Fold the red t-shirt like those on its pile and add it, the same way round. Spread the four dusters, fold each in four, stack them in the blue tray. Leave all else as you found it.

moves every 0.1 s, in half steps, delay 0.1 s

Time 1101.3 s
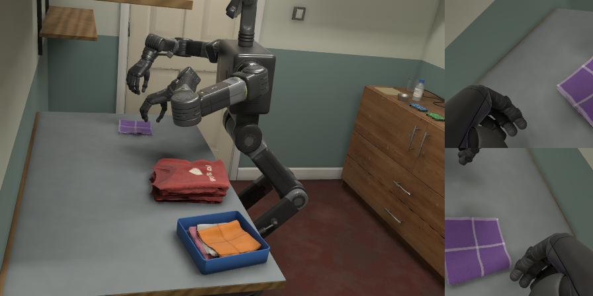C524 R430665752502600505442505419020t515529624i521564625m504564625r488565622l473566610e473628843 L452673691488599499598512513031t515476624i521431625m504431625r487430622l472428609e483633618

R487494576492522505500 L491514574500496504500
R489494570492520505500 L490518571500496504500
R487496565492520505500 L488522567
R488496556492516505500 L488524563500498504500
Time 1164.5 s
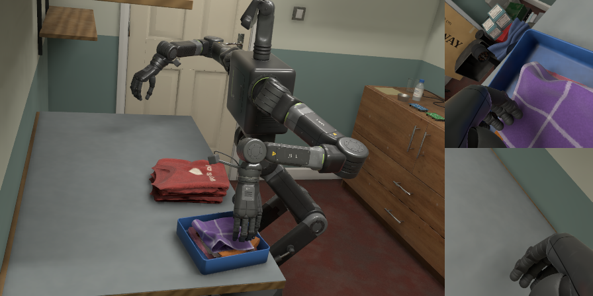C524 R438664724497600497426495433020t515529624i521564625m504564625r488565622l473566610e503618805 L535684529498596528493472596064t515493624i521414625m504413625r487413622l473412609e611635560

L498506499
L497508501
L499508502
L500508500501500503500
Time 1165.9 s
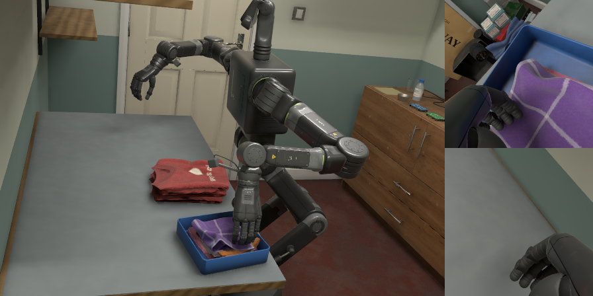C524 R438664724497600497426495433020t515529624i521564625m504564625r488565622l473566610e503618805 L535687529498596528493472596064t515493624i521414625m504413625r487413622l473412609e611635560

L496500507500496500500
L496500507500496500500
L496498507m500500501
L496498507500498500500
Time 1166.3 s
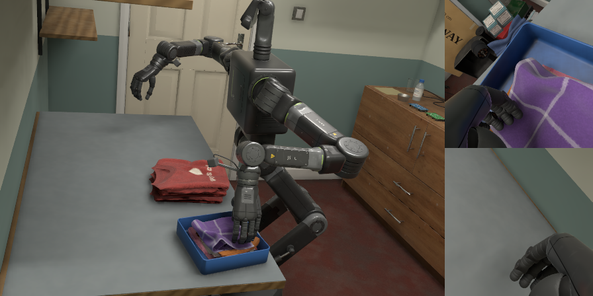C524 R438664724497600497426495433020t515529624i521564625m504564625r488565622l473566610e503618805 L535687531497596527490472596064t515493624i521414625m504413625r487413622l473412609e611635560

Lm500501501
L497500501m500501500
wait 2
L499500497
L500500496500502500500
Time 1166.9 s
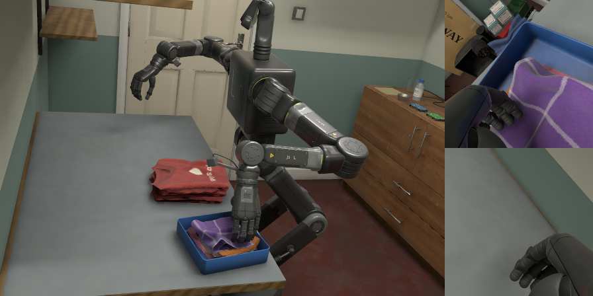C524 R438664724497600497426495433020t515529624i521564625m504564625r488565622l473566610e503618805 L535687531497596527490472596064t515493624i521414625m504414626r487413622l473412609e611635560

L501500494
L501500494501504498500
L502500492
L501500491498504499500
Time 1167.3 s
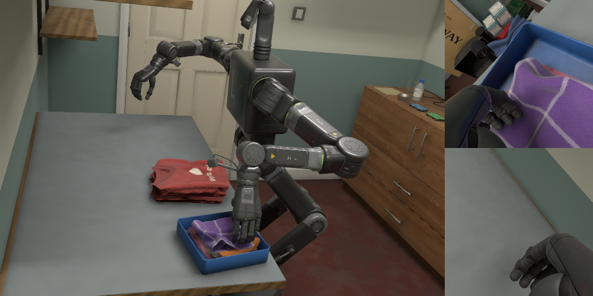C524 R438664724497600497426495433020t515529624i521564625m504564625r488565622l473566610e503618805 L535687530498596528491472596064t515493624i521414625m504414625r487413622l473412609e611634560

L501500491
L501500494500502500500
Lm500499500
hold
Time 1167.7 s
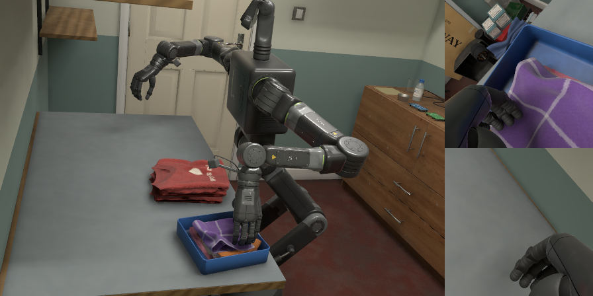C524 R438664724497600497426495433020t515529624i521564625m504564625r488565622l473566610e503618805 L536688528498596527493472596064t515493624i521414625m504415625r487413622l473412609e611634560

hold
Lm500498500
L497500501496498500500
L496502502488494497500e500504500
L495504504479488497500
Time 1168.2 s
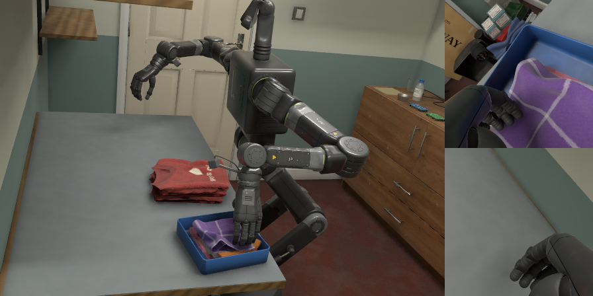C524 R438664724497600497426495433020t515529624i521564625m504564625r488565622l473566610e503618805 L536688528498597525492475596064t515493624i521414625m504414625r487413622l473412609e611634560

L492506505474486496500
L491506504474486496500
L494508503477486496500
L495506501483490497500
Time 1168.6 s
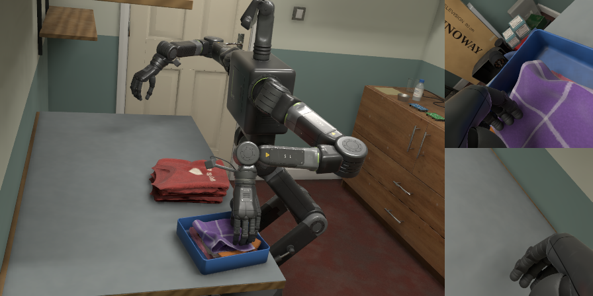C524 R438664724496600497426495433020t515529624i521564625m504564625r488565622l473566610e503618805 L535689529499599510484490598064t515493624i521414625m504413625r487413622l473412609e610634559

hold
hold
hold
hold
hold
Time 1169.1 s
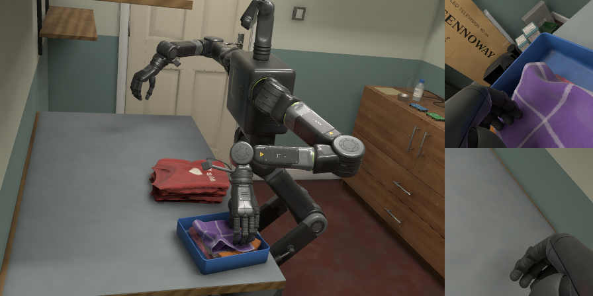C524 R438664724496600497426495433020t515529624i521564625m504564625r488565622l473566610e503618805 L535690528499600503479497598064t515493624i521414625m504413625r487413622l473412609e608633557

L498500499
Lm499500500
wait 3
L499500502t500502500i500498500m501498500r500498500l500500501
L498500503t500503500i500497500m501497500r500497500l500498500
L498500503m501496500l500498500
L498500503t500503500i500498500m500496500r500498500l500497499
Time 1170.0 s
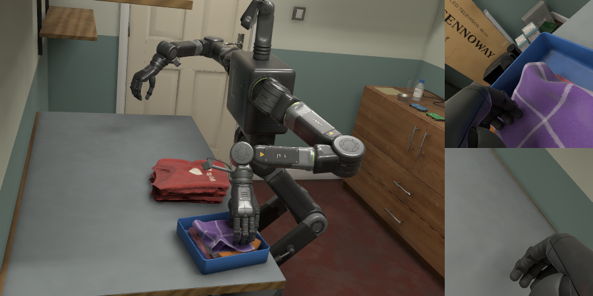C524 R438664724497600497426495433020t515529624i521564625m504564625r488565622l473566610e503618805 L535690529499600503479497598067t515494624i521412625m504412625r487411622l473410609e608633557

L498500503t501504500i500497500m500495500r500498500l500497499
L498500503t501505500r500498500
L496500502t501506500i500497500m500495500r500497500l500498499
L495500504t500506499
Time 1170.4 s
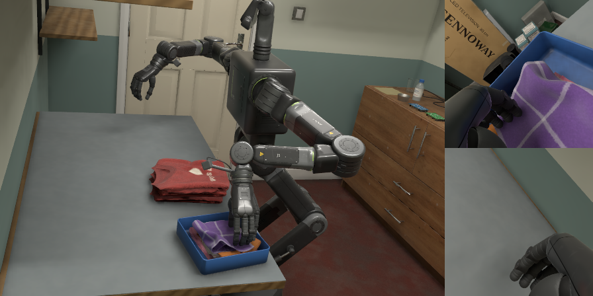C524 R438664724497600497426495433020t515529624i521564625m504564625r488565622l473566610e503618805 L535690530499600503479497598074t515497625i521409625m504408625r487409622l473407608e608632557

hold
hold
Ll499497499
hold
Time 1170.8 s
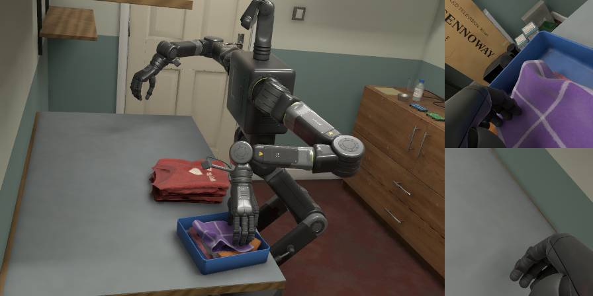C524 R438664724497600497426495433020t515529624i521564625m504564625r488565622l473566610e503618805 L534690530499600503479497598080t515501624i521408625m504405625r487407622l473409608e608632557

Lt501500500m500500501
L498492499t501499501m500501501
L500476500
L500460500500502500500t500498501m499502500
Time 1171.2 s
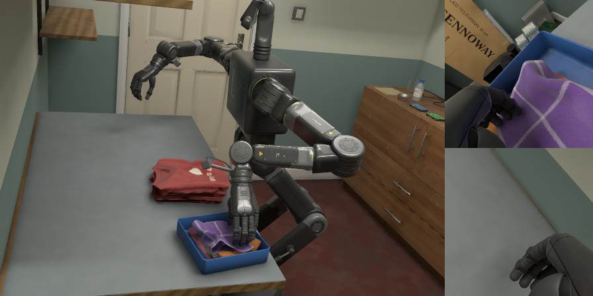C524 R438664724497600497426495433020t515529624i521564625m504564625r488565622l473566610e503618805 L534689530499600503479497598080t516501624i521408625m504406626r487407622l472406608e608632557

L501450498500508500500i500501500m500499499r500501500l500501500
L503448495501514498500t500494500i500504500m500500499r500505500l500504501
L503452495501520498500t499499500i500499500m500501500r501500500l500499500
L506454494500524500500t500498500i500502500r500503500l499500500
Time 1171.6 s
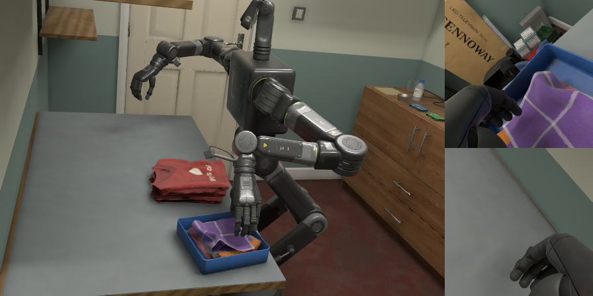C524 R438664724497600497426495433020t515529624i521564625m504564625r488565622l473566610e503618805 L535679529500600503486497599074t516497625i521410625m504406625r487410622l473411609e611632559

L506456494500526500500t499502499i500498500r500497500l499494498
L509456493500528500500
L509456493500530500500t500502500i500498500e521512527
L510460494500528500500
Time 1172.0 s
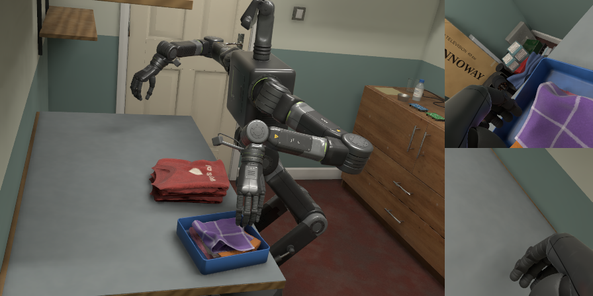C524 R438664724497600497426495433020t515529624i521564625m504564625r488565622l473566610e503618805 L537670528500600503505497600075t515498624i521408625m504408626r487408622l472406608e616633564

L510462494500528500500
L513464494500528500500
L513468494500528500500
L513474494500528500500
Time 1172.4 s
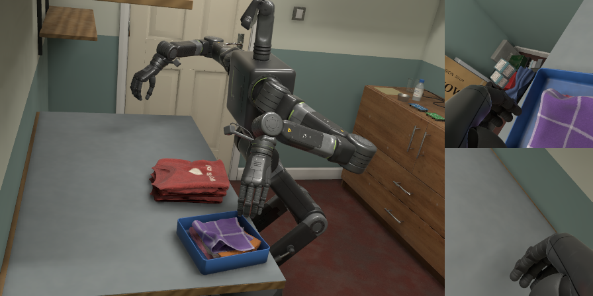C524 R438664724497600497426495433020t515529624i521564625m504564625r488565622l473566610e503618805 L539663527501600503523497597077t515499625i521408625m504408626r487407622l472405607e619634568

L515478495500526500500
L515482495500524500500
L512488495500524500500e511514521
L512492495500520500500
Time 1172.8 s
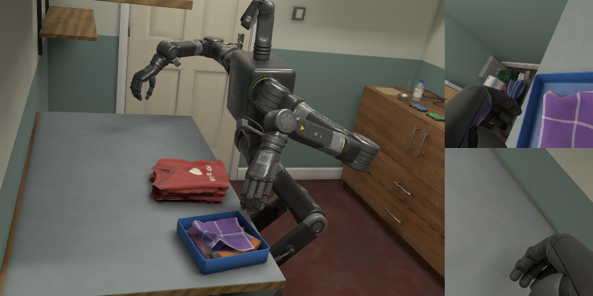C524 R438664724497600497426495433020t515529624i521564625m504564625r488565622l473566610e503618805 L542659526501600503540497591077t515499625i521408625m504408626r487407622l472405607e622634572

L510494494500518500500
L509496496500512500500
L503498499500506500500
hold
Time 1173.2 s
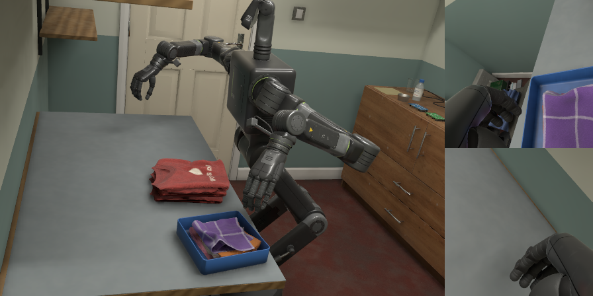C524 R438664724497600497426495433020t515529624i521564625m504564625r488565622l473566610e503618805 L545658525502600503552497585077t515499625i521408625m504408626r487407622l472405607e624636575

L497500501
hold
L498500499500502500500t500498500i500503500m500503500r500502500l501502501
L496500500500508500500t500493500i500509500m500508500r500508500l501508502
L494500503500516500500t500489500i500511500m500512500r500511500l500511502
